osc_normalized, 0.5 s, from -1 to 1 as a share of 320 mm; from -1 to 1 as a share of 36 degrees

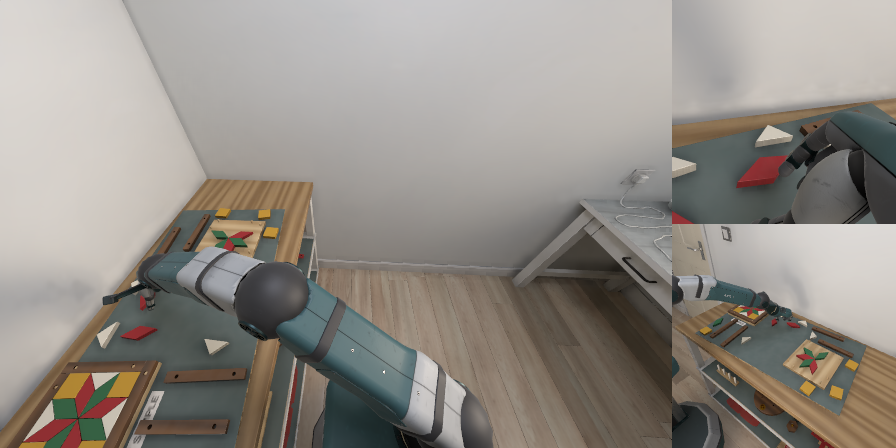R 295 729 78, -27 32 -91, 76 65 1, 30, tips 15 15 125, 15 78 126, 6 43 74. Base. Camera 21 178 680, 71 4 -71, 6 -100 0

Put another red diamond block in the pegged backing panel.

[-0.203, 0.031, -0.110, 0.149, 0.121, -0.019, 0.36, 0.000, 0.000, 0.000, 0.000, 0.000, 0.000, 0.000, 0.000, 0.000, 0.000, 0.000, 0.000]
